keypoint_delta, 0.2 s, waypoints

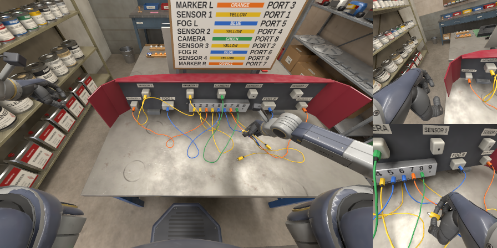R 292 550 369, -46 89 7, 61 25 75, 2, tips 18 34 107, 19 57 109, 6 45 63, -10 43 56, -22 41 51. L -446 332 365, 32 93 19, 50 0 -87, 15, tips 18 -26 106, 17 -69 107, 6 -44 74, -10 -41 66, -22 -40 59. Base. Head 0 52. Camera 1436, 0 79 61, 100 0 0

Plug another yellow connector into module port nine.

R514500511493495519492496506t502521487i504479485m500500500r500500500l500500500 L500500500t500500500i500499500m500500500r500500499l500500500 B500500500 E499500
